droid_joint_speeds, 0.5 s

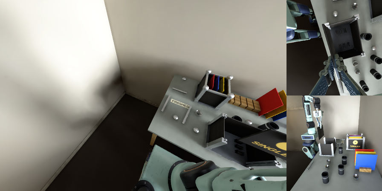R joints 43 -1 -2 108 0 73 -135, 293 -265 357, 0 0 -100, 100 0 0, 4. Torso joints 388. Base. Head 28 52. Camera -14 171 698, 54 29 -79, 47 -88 0

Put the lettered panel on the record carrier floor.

[0.00, 0.00, 0.00, 0.00, 0.00, 0.00, 0.00, 1.00, 0.000, -0.008, 0.029, 0.000, 0.00, 0.00]
